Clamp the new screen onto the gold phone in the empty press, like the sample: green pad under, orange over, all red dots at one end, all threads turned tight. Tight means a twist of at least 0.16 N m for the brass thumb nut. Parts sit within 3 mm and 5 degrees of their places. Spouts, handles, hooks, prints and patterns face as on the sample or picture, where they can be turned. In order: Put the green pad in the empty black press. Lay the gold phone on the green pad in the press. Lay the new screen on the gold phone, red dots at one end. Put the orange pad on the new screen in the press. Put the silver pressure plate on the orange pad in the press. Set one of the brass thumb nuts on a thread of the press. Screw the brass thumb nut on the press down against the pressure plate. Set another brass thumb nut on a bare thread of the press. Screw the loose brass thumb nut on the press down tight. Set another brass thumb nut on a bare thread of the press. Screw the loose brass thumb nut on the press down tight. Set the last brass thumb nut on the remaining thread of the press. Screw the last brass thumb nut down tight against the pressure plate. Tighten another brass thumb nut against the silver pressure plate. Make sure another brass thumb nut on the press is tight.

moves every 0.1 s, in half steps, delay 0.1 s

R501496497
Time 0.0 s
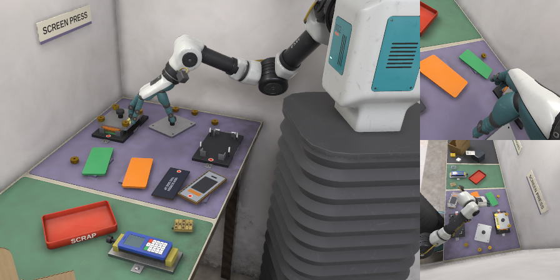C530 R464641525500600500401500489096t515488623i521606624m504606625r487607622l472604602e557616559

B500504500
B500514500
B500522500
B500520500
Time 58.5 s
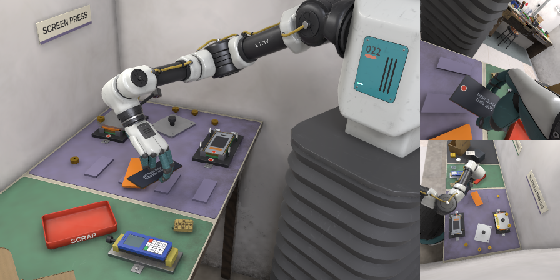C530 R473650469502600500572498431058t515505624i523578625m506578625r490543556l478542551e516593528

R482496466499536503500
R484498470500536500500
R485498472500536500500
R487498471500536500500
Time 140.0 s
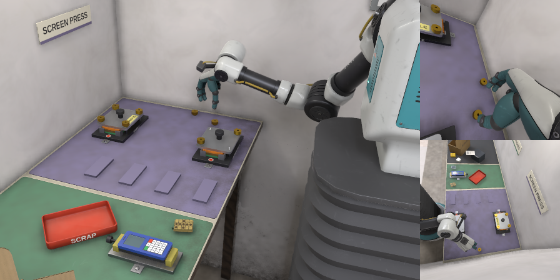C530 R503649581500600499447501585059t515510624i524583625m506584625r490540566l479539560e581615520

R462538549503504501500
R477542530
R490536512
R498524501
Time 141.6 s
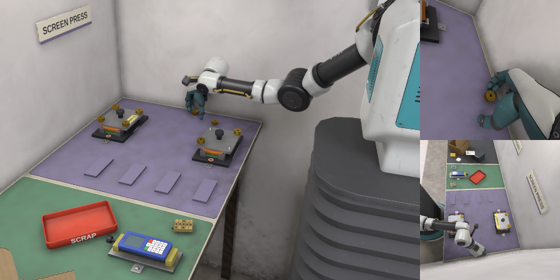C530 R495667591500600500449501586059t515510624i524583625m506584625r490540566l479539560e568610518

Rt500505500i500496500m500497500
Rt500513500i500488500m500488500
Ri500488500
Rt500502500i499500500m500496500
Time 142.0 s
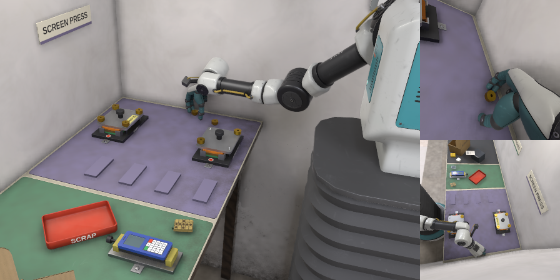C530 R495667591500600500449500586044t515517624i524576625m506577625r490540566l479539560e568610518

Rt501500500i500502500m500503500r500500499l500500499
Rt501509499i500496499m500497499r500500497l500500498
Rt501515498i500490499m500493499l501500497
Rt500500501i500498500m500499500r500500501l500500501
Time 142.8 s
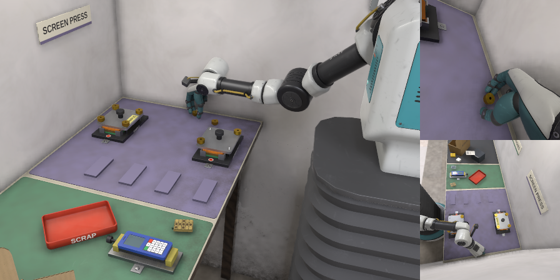C530 R495667591500600500449500586033t515524624i524571626m506572625r490540566l478539560e568610518

hold
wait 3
R503494496
hold
hold
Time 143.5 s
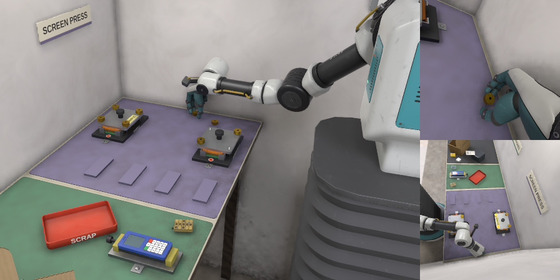C530 R495667591500600500449500586032t515524624i523570626m506571625r490540566l478539560e568610518

hold
hold
R504494498
R506494499t500505500i500494500m500495500
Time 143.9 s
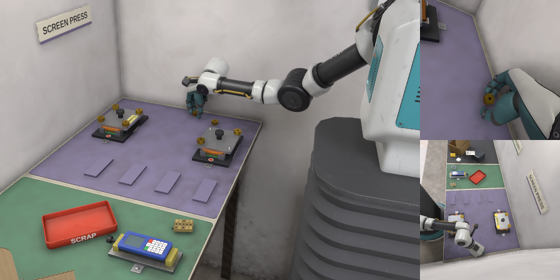C530 R495667591500600500449500586031t515524624i523570626m506570625r490540566l478539560e568610518

R506496499
Ri500493500m500495500
Rt500504500i500500499m500495500
Rt500504500m500495500
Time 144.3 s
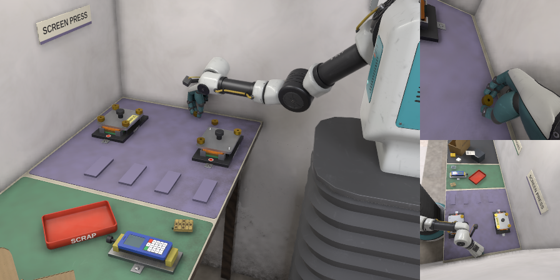C530 R496667592500600500449500586021t515528624i524564626m506565625r490540566l478539560e569610518

Rt500499500m500497500
Rt500504499i500495500m500498499l500500499
Rt500510497i499492499m500495497r500501498l501500497
Rt501515496i499491498m500494497r500500497
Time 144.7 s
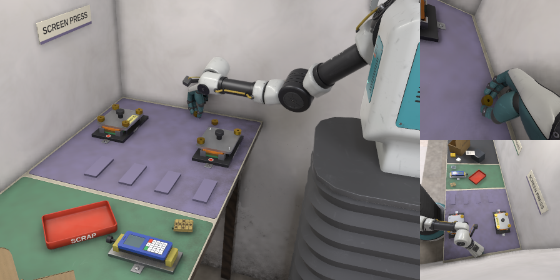C530 R496667591500600500449500586019t516529624i524562625m506563625r490540565l478539559e569610518

Rt500512497i499494499m500495498r500500497l501501497
Rt500509498i500496499m500496499r500500497l501501497
Rr500500497
Rm500496498r500500497l500500498
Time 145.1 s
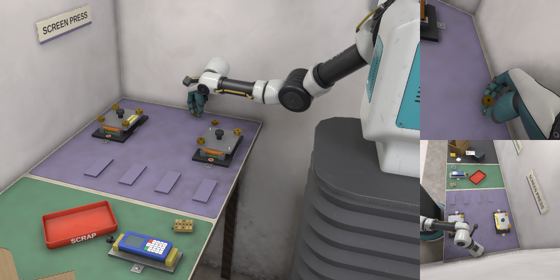C530 R496667591500600500449500586018t515529624i524562625m506563626r490540561l479540555e569610518

R501492497r500500497l500500498
R501476497
R503458494500498500500t501509498i499496499r500501498l500501498
R507444483500486500500
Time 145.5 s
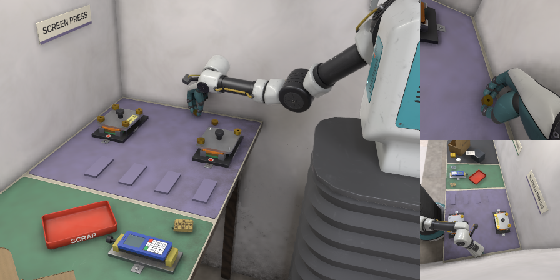C530 R496663591500600500449500586018t515529624i524562625m506563625r490540558l479540553e571611519

R511440469500476500500
R514452457500470500500t501510497i499495498r500501499l500501499
R514468452500464500500t501511497i499494498m500495498
R512480453500464500500t502513496
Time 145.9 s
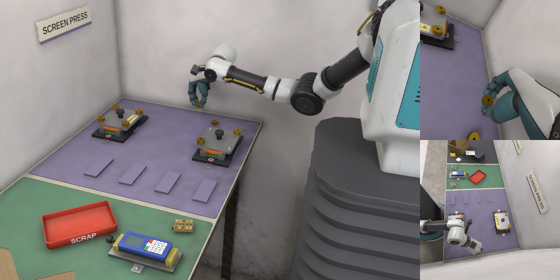C530 R498653583500600500431500572018t515530624i524562625m506563625r490541557l478541551e581615521

R514486452500464500500i499493498m500494498r499501499
R513490451498462501500
R514490452498462501500r499501499
R515494454500464500500r500501499
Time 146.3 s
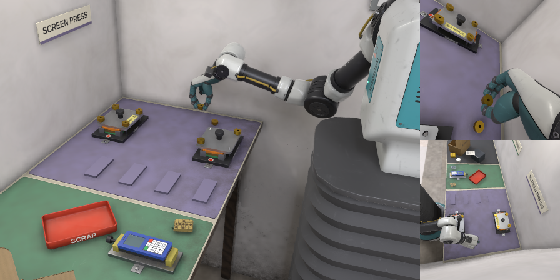C530 R501651573500600500414500550018t516530624i524562625m506563625r490542556l478542551e591616523

R515496454500466500500
R514496452498464501500t501510497i498494498m499495498
R514496452500464500500t501512497
R514498452499464498500t501513496i498493498m500494498
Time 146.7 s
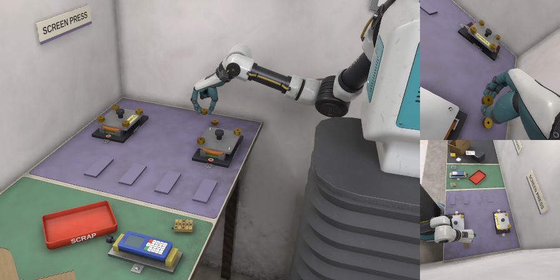C530 R504651563500600501403500525018t516530624i524562625m506563625r490543556l478542551e599617524

R512498453497464499500t501511497i499494498m500495498
R513496455498464501500t500509498m500496499
R512498458500468500500t500511497m500495498
R510500463500472500500t500509498i499495499m500496499
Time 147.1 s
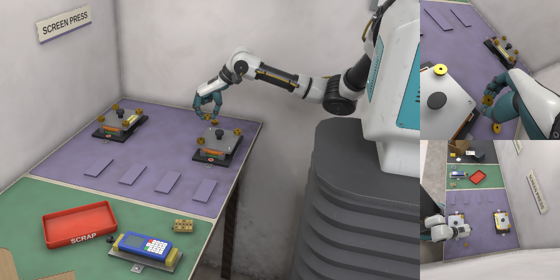C530 R506652555500600500400500502018t516529624i523562625m506563625r490543556l478542551e602616526

R508502469500476500500
R507504478500484500500
R504506487500492500500m500496498
R501504493
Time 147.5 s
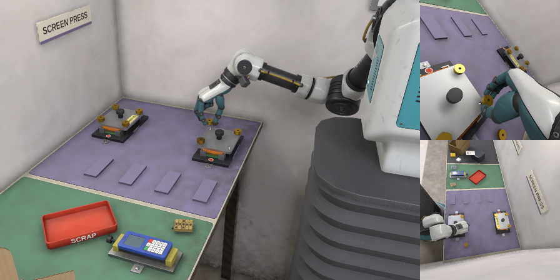C530 R508653549500600501401500487018t515530624i523562626m506563626r490543556l478542551e605616526

hold
hold
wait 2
R501496497500498500500
R502500499
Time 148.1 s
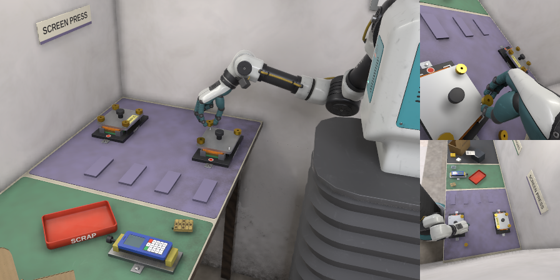C530 R508654549500600500401500486018t515529624i523562625m506563625r490543556l478542551e605616525

R504502500
R504506498
R501506497
R501508497
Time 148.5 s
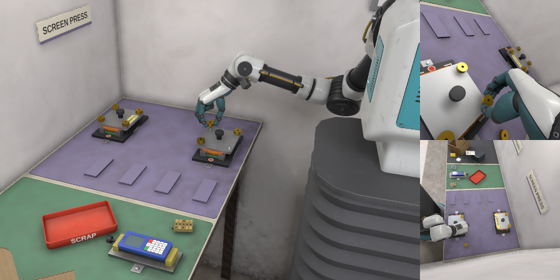C530 R508655549500600500401500485018t515529624i523562625m506563625r490543556l478542551e605617525

R499506498
R501504497
R501496497t501511497i499494498
hold
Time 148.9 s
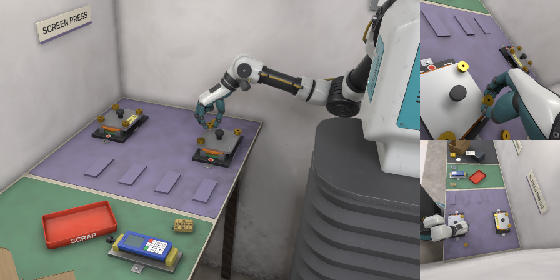C530 R508656549500600500401500485018t515529624i523562625m506563625r490543556l478542551e605617525

hold
hold
hold
hold
